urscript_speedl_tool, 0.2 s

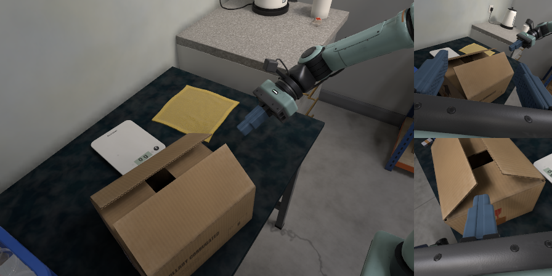R 65 489 500, -76 49 -42, -47 3 88, 0. L -140 351 68, 5 7 100, 100 -4 -4, 94. Camera 732, -3 72 69, 100 5 0

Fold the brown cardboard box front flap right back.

speedl(in_tool([-0.061, 0.017, 0.086, 0.08, -0.11, -0.10]), a=5) # right
rq_move(254) # right
speedl(in_tool([0.000, 0.000, 0.000, 0.00, 0.00, 0.00]), a=5) # left
rq_move(0) # left
